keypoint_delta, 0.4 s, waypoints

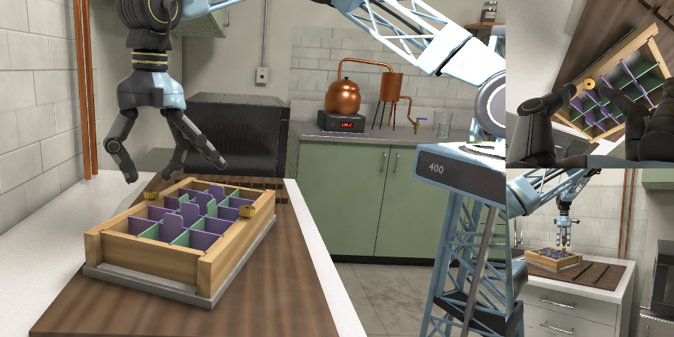R -175 190 649, 0 100 0, 89 0 46, 40, tips 0 -36 176, 30 124 157, 0 27 178, -30 124 157. Camera 331, 2 26 96, 100 -6 0

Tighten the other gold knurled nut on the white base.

R500500499530500483471500518t500505499i500500501m500497499r500499500
